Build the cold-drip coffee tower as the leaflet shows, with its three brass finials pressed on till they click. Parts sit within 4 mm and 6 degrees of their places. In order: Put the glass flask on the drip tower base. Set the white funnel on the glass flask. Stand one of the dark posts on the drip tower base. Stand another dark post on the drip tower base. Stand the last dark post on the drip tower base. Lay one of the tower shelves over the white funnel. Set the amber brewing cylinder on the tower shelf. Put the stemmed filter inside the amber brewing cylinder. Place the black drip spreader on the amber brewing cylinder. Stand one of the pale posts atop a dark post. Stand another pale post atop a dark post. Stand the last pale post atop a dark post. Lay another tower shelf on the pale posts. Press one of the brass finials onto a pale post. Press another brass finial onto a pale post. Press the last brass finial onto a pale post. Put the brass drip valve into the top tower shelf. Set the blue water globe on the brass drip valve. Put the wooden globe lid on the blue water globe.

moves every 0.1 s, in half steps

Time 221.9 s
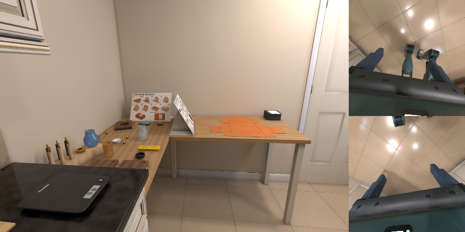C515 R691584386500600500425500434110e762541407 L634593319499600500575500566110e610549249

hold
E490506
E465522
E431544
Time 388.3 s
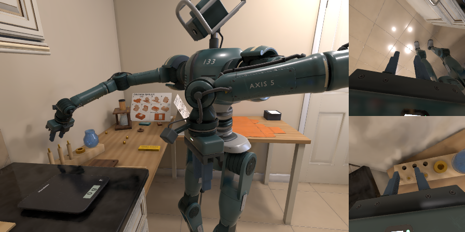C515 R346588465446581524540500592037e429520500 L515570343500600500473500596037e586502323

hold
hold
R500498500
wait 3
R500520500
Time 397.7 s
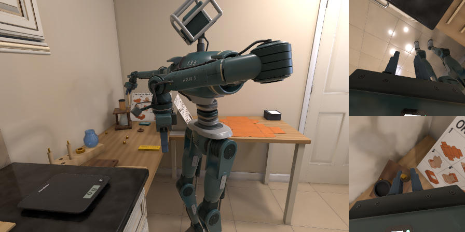C515 R392564667454581536562500579019e484516612 L490570390500600500489500599037e557502358

hold
R500498500500502500500
hold
R500500500
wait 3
R500500498
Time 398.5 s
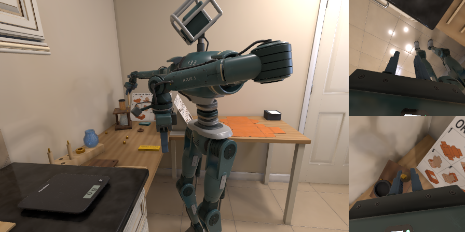C515 R392564667454581537562500578019e484516612 L490570390500600500489500599037e557502358

hold
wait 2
R500502502
R496504502
R492506502
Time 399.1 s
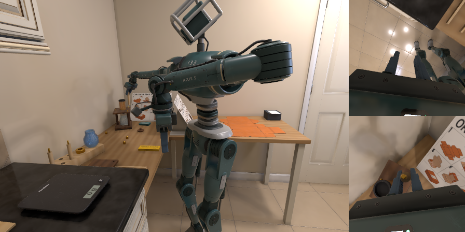C515 R392564667454581537562500578019e484516612 L490570390500600500489500599037e557502358

R490506504
R492506504
R492506504
R492508504
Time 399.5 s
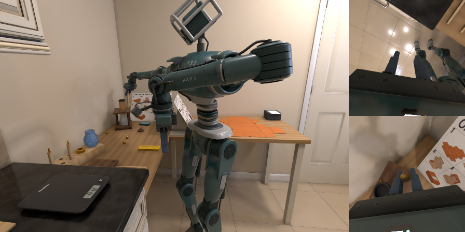C515 R390566668454581537563500578019e481516611 L490570390500600500489500599037e557502358

R492508504502500500500
R496508502
R498510500
R498510500
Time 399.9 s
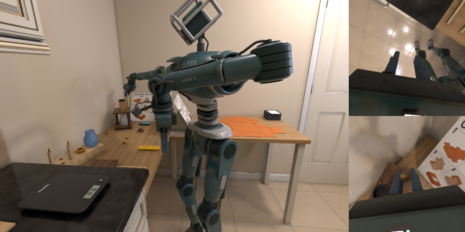C515 R389568668454581537563499578019e479515611 L490570390500600500489500599037e557502358

R498510500
R500510500
R502512500
R500512500
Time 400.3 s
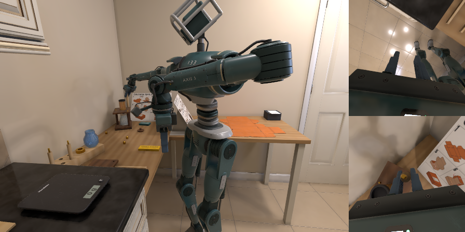C515 R389570668454581538563499578019e479515610 L490570390500600500489500599037e557502358

R500512500
R500508500
R500500500
hold
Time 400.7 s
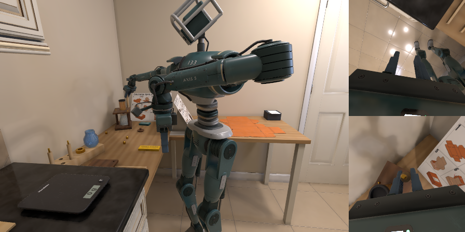C515 R389571668454580538562499578019e478515610 L490570390500600500489500599037e557502358

hold
hold
hold
hold
R500500500500500500518
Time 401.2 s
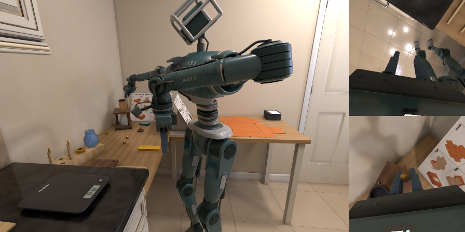C515 R388571668454581538562499578019e478515610 L490570390500600500489500599037e557502358

R502500498
hold
hold
hold
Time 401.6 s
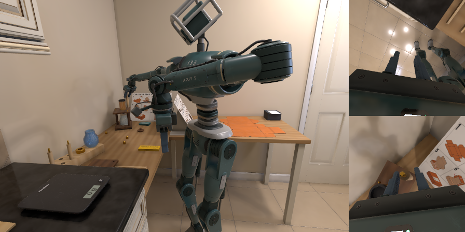C515 R389571668454581538562499578037e479515610 L490570390500600500489500599037e557502358

R498482500
R500458500
R500428500
R502408500500498500500
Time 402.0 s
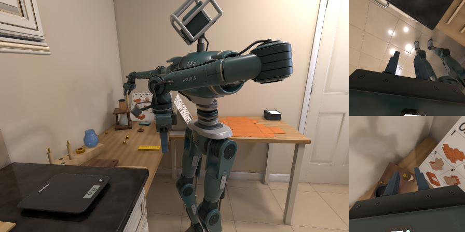C515 R389563668454581538562499578037e479515611 L490570390500600500489500599037e557502358

R500404486498492498500
R502410466496486494500
R502440434494480490500
R503476406492474488500e518510504
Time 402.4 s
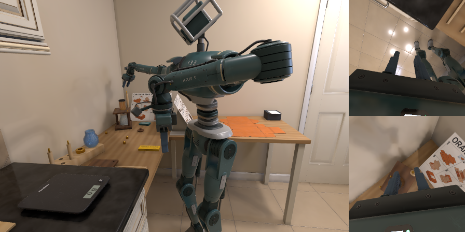C515 R389545661454583531555499583037e480513611 L490570390500600500489500599037e557502358

R505504390492470488500e524514508
R505516386492470488500e524512506
R507524386494470486500e520508504
R507526386494470486500
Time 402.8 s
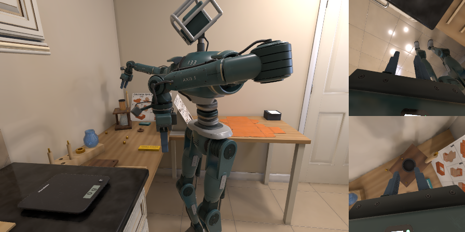C515 R390547638457588518537499593037e485516613 L490569390500600500489500599037e557502358

R507528384494470484500
R507526386494470484500
R507524386496470484500
R507524386496470484500
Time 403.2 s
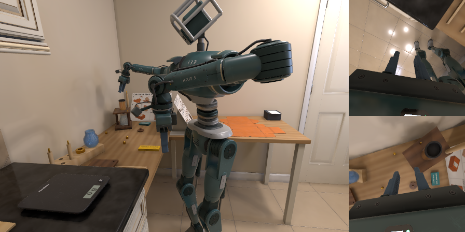C515 R391552615464593507516499599037e485515613 L490570390500600500489500599037e557501358

R509526388498470484500e480498494
R509524390498470486500e474498492
R507522392498470486500e466498488
R507522390500470484500
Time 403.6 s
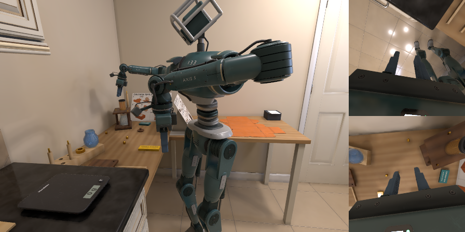C515 R393557592474597499495499600037e479514611 L490569391500600500489500599037e557502358

R509524390502472484500
R509524392502472484500
R509522394502470486500
R509522392502470486500
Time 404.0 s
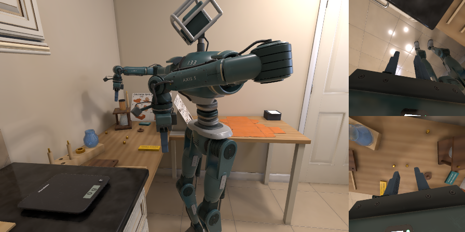C515 R395562569485599497474499597037e469511606 L490570390500600500489500599037e557502358

R509522392504470486500
R507522394504472486500
R507520404504474488500
R506516416504476490500
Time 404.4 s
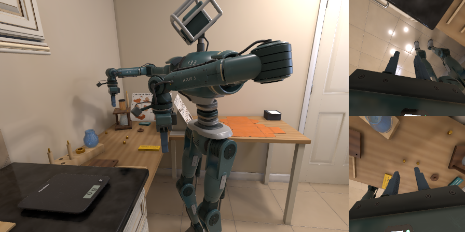C515 R396567547496600498455500589037e456509597 L490570390500600500489500599037e557502358

R504512436504482492500
R502508452502488494500e468492468
R502506474502494496500e482488480
Re494494494
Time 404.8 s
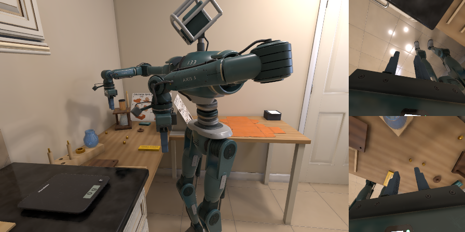C515 R397569537501600500446500584037e449508591 L490570390500600500489500599037e557502358

R500500500
hold
hold
hold
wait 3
